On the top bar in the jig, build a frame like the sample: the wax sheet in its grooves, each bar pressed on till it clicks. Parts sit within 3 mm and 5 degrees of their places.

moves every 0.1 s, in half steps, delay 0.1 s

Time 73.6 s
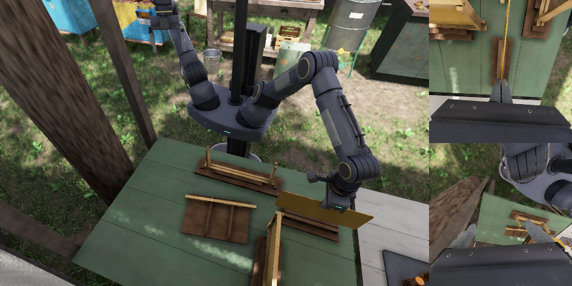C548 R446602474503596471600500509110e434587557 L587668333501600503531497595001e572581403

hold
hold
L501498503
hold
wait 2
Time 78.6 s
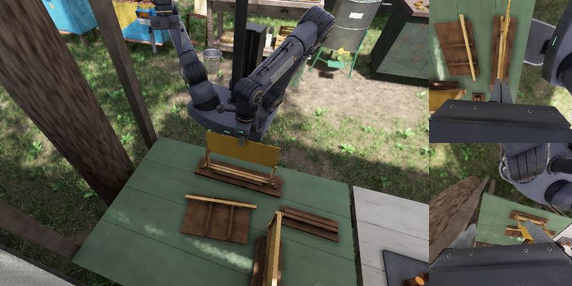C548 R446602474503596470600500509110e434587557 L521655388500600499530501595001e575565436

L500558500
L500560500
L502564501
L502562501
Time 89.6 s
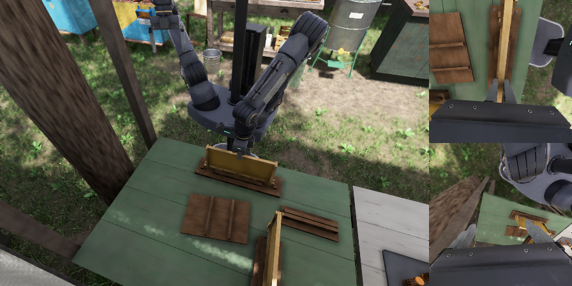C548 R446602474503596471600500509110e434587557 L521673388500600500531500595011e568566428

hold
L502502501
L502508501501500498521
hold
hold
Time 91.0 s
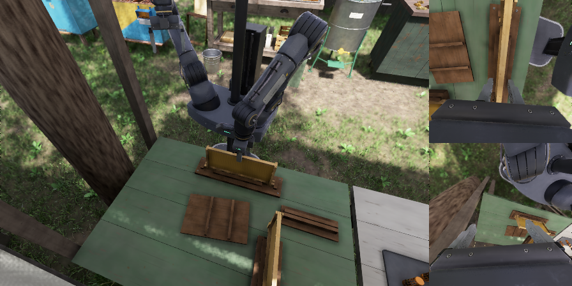C548 R446602474503596471600500509110e434587557 L521673388501600500531500595032e567566427

L506440508500500500540
L510422516500500500540
L515414520500500500540
L517420520500500500540
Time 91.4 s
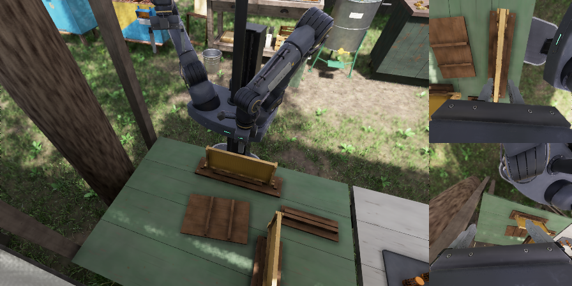C548 R446602474503596471600500509110e434587557 L522659390501600500531500595034e574565434

L515436520500502500540
L511460516502500501540
L508484509502500501539
L503496503
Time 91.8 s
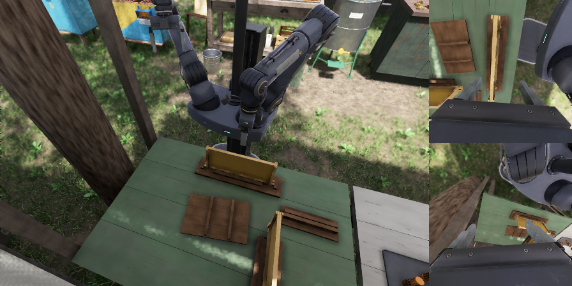C548 R446602474503596471600500509110e434587557 L525647394500600500531500595099e582566443

hold
hold
hold
hold
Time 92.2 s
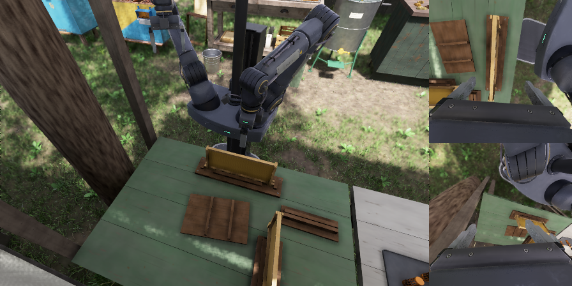C548 R446602474503596470600500509110e434587557 L525647394500600500531500595110e582566443

hold
hold
hold
hold
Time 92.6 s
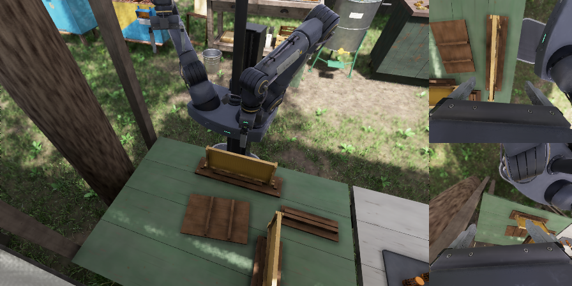C548 R446602474503596470600500509110e434587557 L525647394500600500531500595110e582566443

hold
hold
hold
hold
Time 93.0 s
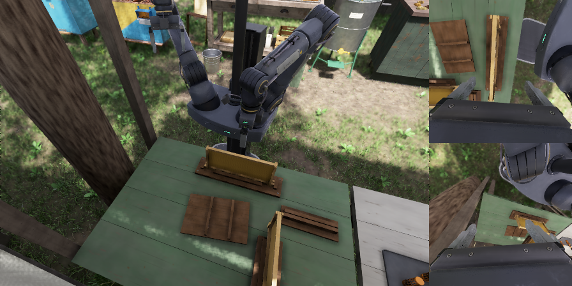C548 R446602474503596470600500509110e434587557 L525647394500600500531500595110e582566443

done
